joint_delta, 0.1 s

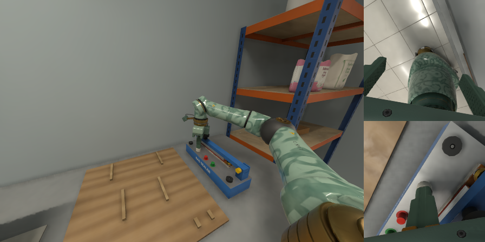R joints 122 73 -95 82 -128 120 123, 537 -515 87, 2 1 -100, 42 -91 0, 0. L joints 57 97 -30 144 141 -114 117, 330 351 64, -7 -1 -100, 49 -87 -3, 110. Torso joints 152. Base. Head -46 20. Camera 220 -65 423, 65 -67 -35, -72 -70 0

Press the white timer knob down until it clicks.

R477500501498512475511500 L496489510498508484515500 T499 B500500500
